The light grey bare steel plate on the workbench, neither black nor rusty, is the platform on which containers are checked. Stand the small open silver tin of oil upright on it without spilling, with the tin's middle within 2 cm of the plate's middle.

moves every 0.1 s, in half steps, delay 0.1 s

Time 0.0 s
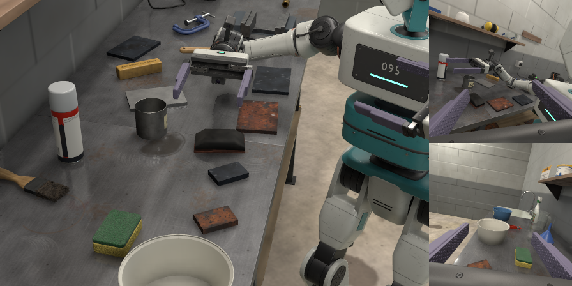C532 R498658548481507402402498519128e513692678 L584642534437507577569459560128e669696499

hold
R498504500502500500500
R489514505508504497500
R472534517517510490500
R453554531529518485500
R435570551538526480500e494454523
R424578577546532475500e497446530
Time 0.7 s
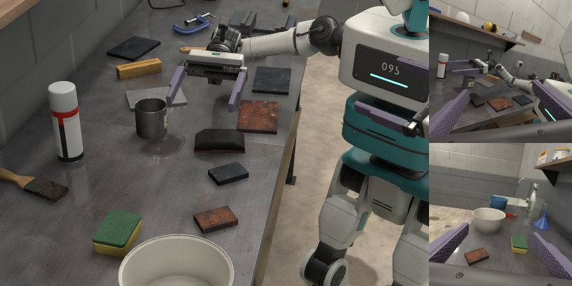C532 R491667553473525407404502528128e512686682 L584642534437507577569459560128e669696499

R421578605549540473500e501446532
R425574629549546471500e506448536
R435562646545550471500e510452535
R450546650541550473500e512458533
R467532640536546476500
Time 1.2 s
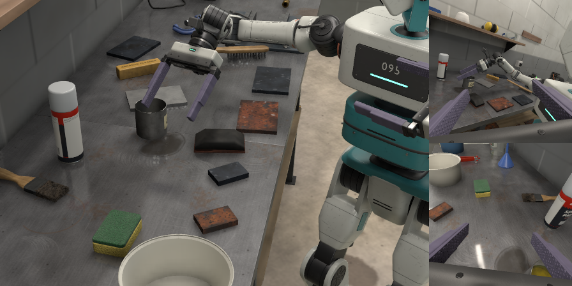C532 R471686585454568442425505566128e514671692 L584642534437507577569459560128e669696499

R481520619528538481500
R489512588519526486500
R495506549511516493500
R500502518
hold
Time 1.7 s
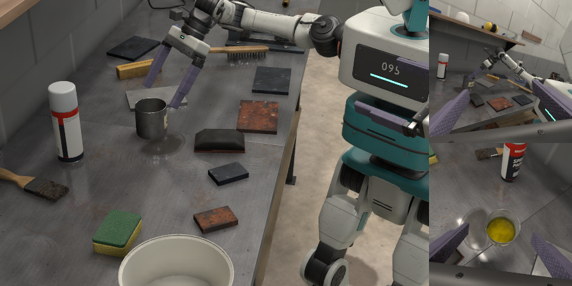C532 R467690610453583469445500584128e516667695 L584641534437507577569459560128e669696499

hold
R500500498
hold
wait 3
R496508496
R489516493
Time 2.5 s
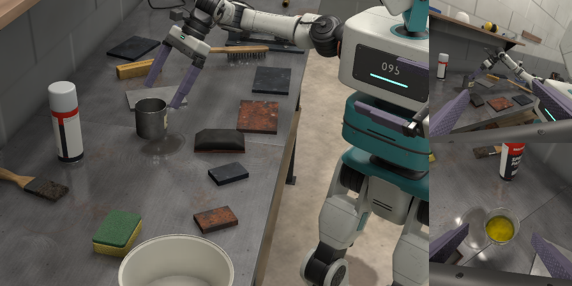C532 R467690609453583469445500584128e516668695 L584642534437507577569459560128e669696499

R483532490500500498500
R476546484
R472552483
R472552483
R474544487
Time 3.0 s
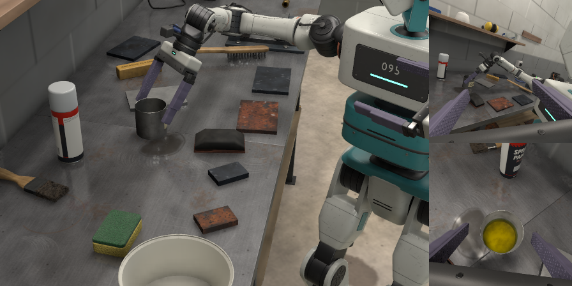C532 R460702605453583469445500584128e515671693 L584642534437507577569459560128e669696499

R481536488
R487522491
R494510497
R498504498
hold
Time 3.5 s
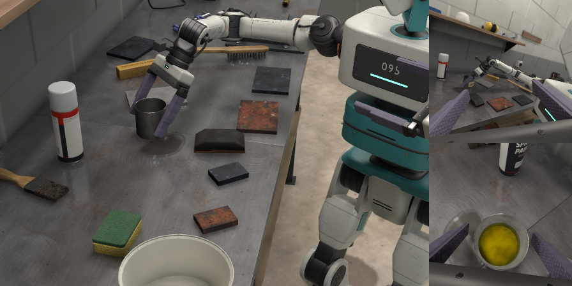C532 R457708603453583469445500584128e514673691 L584642534437507577569459560128e669696499

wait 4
R502498502
hold
hold
hold
R500500500500500500460
R500500500500500500460
R500500500500500500460
hold
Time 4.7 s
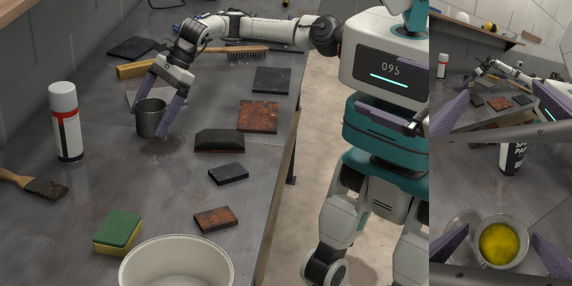C532 R457707604453583469445500584128e514673692 L584642534437507577569459560128e669696499

hold
R500500500500500500467
hold
hold
hold
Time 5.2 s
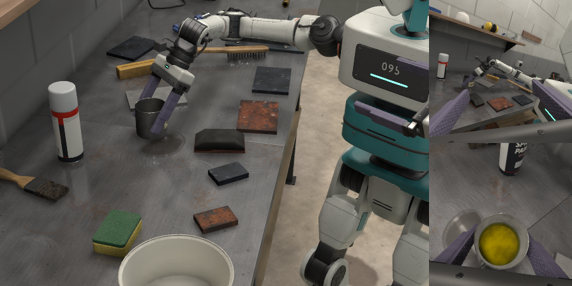C532 R457707604453583469445500584088e514673692 L584642534437507577569459560128e669696499

hold
hold
hold
R500500500500500500494
hold
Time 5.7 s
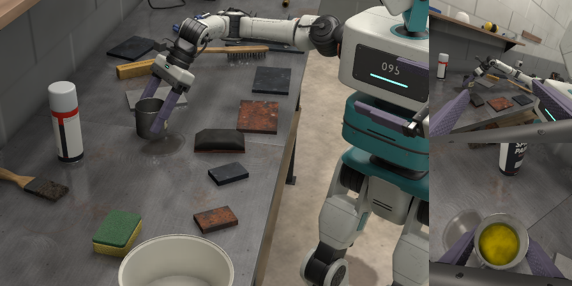C532 R457707604453583469445500584080e514673692 L584642534437507577569459560128e669696499

hold
R500496500
R500490502
R498476504
R499460512500504500500
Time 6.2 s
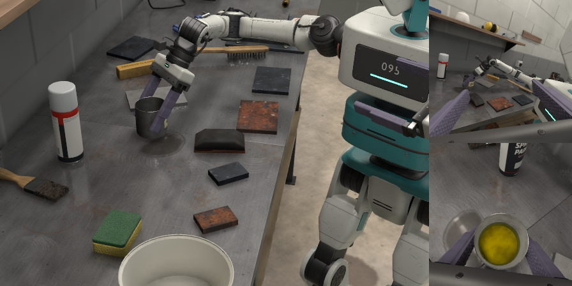C532 R457705604453583469445500584080e514673691 L584642534437507577569459560128e669696499

R500452534500508500500
R498452557500514500500
R498464577500518500500
R498480589500522500500
R498492593500522500500e559426566
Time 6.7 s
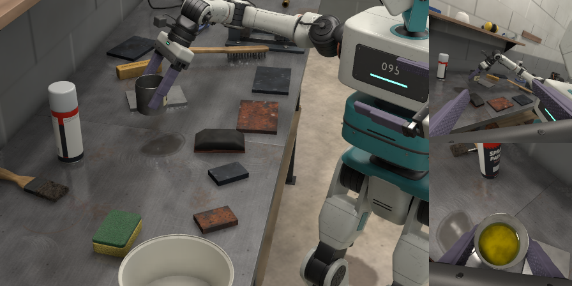C532 R457695620449583476458500591080e521662702 L584642534437507577569459560128e669696499

R498496593500522500500
R498500593500522500500
R500506589502520500500
R500510576502516500500
R499514563500512500500
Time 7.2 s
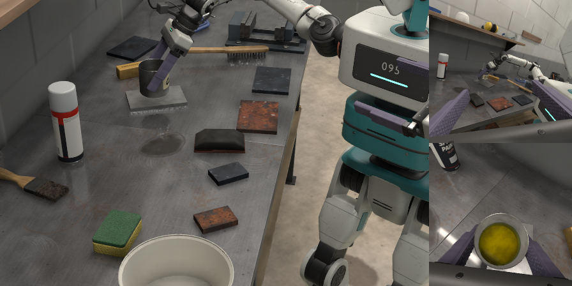C532 R456696644446583486476500597080e538646714 L584642534437507577569459560128e669696499

R498518540500506500500
R500518522
R501514508
R500506502
hold
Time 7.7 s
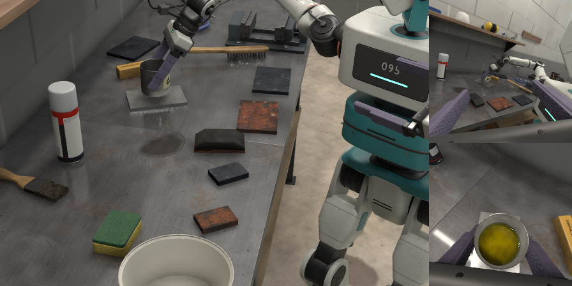C532 R456700650445583488478500598080e542644716 L584642534437507577569459560128e669696499

hold
hold
R502506498
R502514498
R500518498
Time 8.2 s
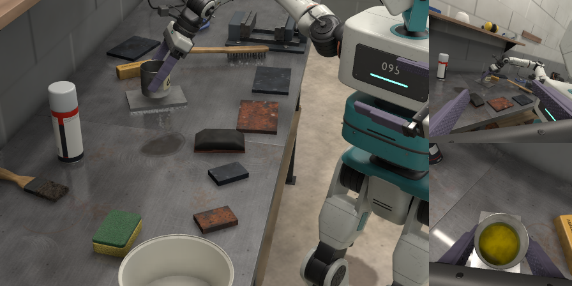C532 R456702650445583488478500598080e542644716 L584642534437507577569459560128e670696499

R500518500
R502514500
R502506500
R500504500
hold
